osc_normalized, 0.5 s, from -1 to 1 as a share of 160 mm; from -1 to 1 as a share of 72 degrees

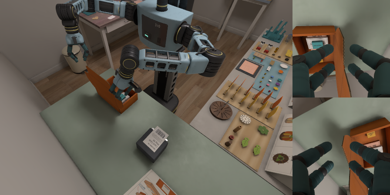R 535 -184 256, 21 17 -96, -91 40 -12, 27, tips 19 -22 131, 19 21 131, -19 21 131, -19 -21 131. L 540 156 233, 18 -23 -95, 98 5 18, 24, tips 19 21 131, 19 -20 130, -19 -19 130, -19 20 130. Base. Camera 756 515 752, -44 -39 -81, -67 74 0

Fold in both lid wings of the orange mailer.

[0.019, 0.145, -0.110, -0.010, -0.031, 0.218, 0.50, 0.000, 0.000, 0.000, 0.000, 0.000, 0.000, 0.000, 0.000, 0.000, 0.000, 0.000, 0.000, 0.000, 0.002, -0.002, 0.000, 0.000, 0.000, 0.50, 0.000, 0.000, 0.000, 0.000, 0.000, 0.000, 0.000, 0.000, 0.000, 0.000, 0.000, 0.000, 0.000, 0.000, 0.000]
